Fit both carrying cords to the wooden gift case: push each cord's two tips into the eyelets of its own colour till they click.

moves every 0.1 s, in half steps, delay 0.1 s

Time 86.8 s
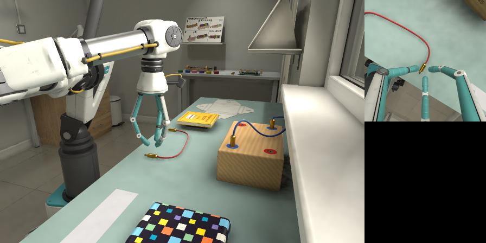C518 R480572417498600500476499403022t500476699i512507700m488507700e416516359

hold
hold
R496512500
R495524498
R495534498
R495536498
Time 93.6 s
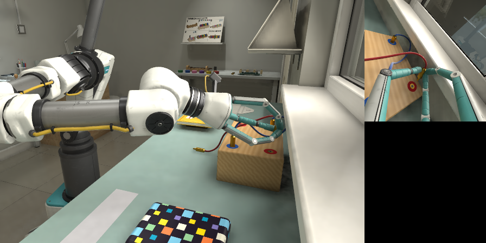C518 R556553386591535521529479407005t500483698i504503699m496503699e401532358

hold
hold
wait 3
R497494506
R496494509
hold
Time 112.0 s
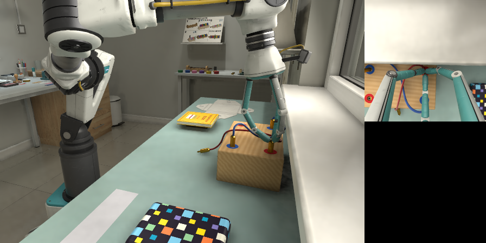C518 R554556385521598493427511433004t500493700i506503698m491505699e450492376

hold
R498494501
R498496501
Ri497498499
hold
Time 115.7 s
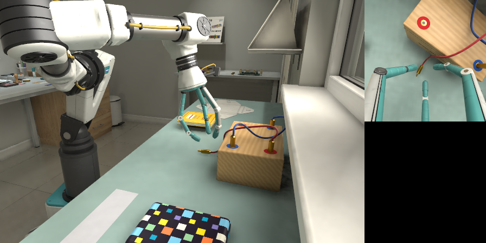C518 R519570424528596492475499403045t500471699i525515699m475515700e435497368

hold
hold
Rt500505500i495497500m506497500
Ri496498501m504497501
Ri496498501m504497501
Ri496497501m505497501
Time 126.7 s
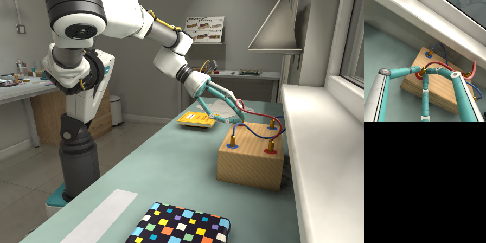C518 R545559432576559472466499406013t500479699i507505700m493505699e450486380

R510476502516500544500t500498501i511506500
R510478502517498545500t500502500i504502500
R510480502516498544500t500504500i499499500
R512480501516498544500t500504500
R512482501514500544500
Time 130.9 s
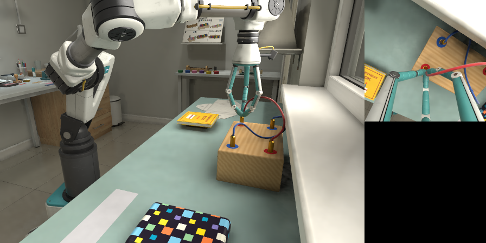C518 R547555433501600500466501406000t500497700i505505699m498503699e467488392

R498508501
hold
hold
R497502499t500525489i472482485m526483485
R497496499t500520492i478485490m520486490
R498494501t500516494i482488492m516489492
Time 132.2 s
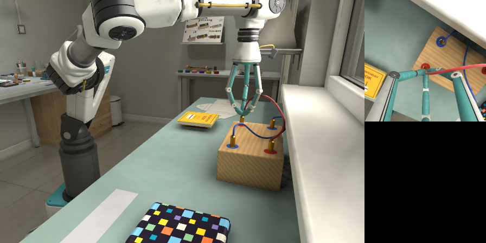C518 R547554433500600500466500406000t500496701i506505700m497504700e467487392

Rt500506497i495495497m504495498
Rt500494499i504500499m494501500
Rt500480499i515507499m483508500
Rt500477500i518509500m480511500
Rt500483500i515508500
Rt500494500i506503500
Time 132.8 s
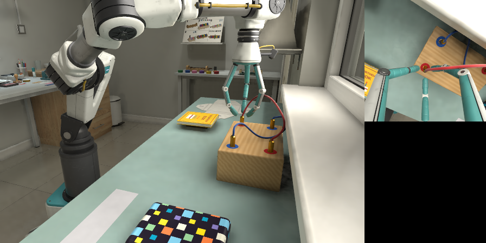C518 R547555433500600500466500406042t500472700i523514700m477513700e467487392

Rm498501500
hold
R499484503
R499462503e504496507
R499430503e505488513
R497404504
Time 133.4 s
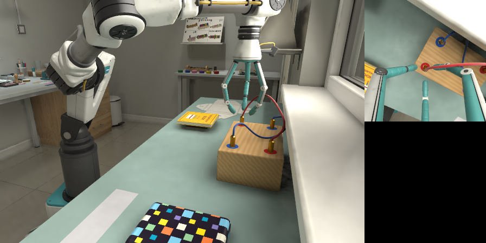C518 R547550433500600500466500406045t500471700i525515699m475514700e467486393

R491386505
R481380507
R464386514
R443398521e476466506
R422416527e466472491
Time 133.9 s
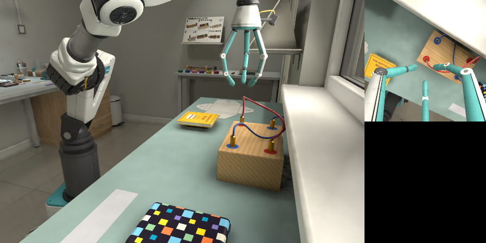C518 R543528435500600500466500406045t500471700i525514699m475514700e464477397

R405434534e458478479
R399452535e455484474
R403466535e459490474
R418480529
R436486524
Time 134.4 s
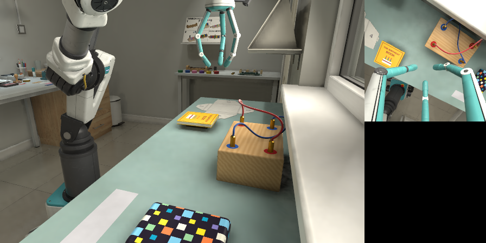C518 R524518441501600500466500406045t500471700i525514699m475514700e454473392

R455490517
R474494511
hold
hold
hold
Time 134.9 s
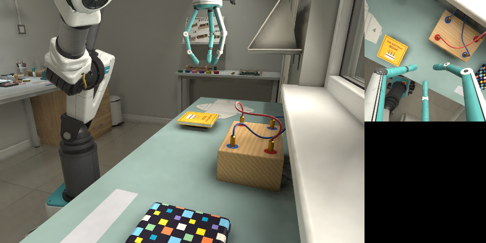C518 R519517444500600500466500406045t500471700i525514699m475514700e451472391

hold
hold
hold
hold
hold
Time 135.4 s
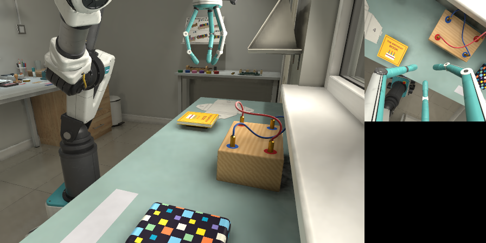C518 R519517444500600500466500406045t500471700i525514699m475514700e452472391

hold
hold
hold
hold
hold
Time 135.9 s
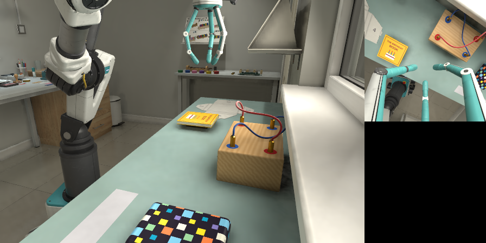C518 R519517444500600500466500406045t500471700i525514699m475514700e452472391

hold
hold
hold
hold
hold
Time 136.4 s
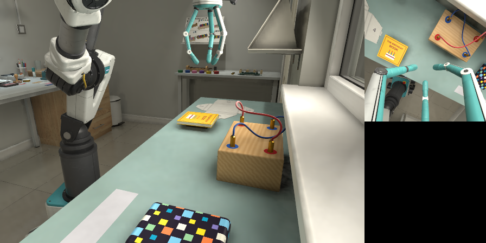C518 R519517444500600500466500406045t500471700i525514699m475514700e452472391

done
